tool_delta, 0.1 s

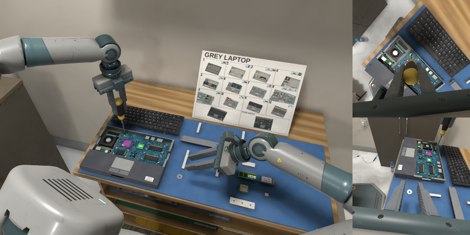R 47 756 521, -76 61 21, 27 1 96, 32. L -218 699 726, 0 100 0, 78 0 62, 29. Base. Camera 1696, 0 72 70, 100 0 0

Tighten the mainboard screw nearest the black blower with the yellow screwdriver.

R500500500 L501498502499499572491 B500500500
